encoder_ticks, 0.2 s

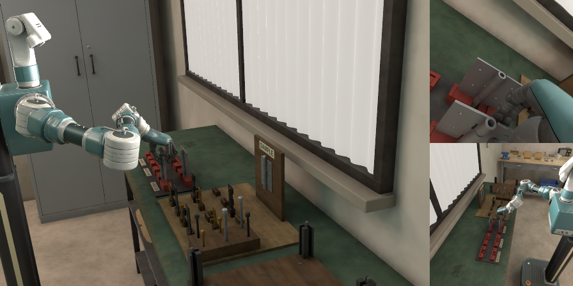R joints 75 49 -84 133 37 -90 90, 468 -86 891, 8 3 -100, 99 -12 7, 17, tips 15 31 124, 23 63 125, 7 62 125, -10 41 65, -22 39 58. Torso joints 630. Base. Camera 187 -1647 1490, 28 90 -33, 95 -31 -6
2897,2603,1087,3563,2471,1020,3072,17,15,31,124,23,63,125,7,62,125,-10,41,65,-22,39,58,630,0,0,2048

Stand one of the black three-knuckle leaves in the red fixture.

2919,2602,1110,3571,2508,1000,3064,17,15,30,124,23,63,126,7,63,125,-10,41,66,-22,40,59,630,0,0,2048
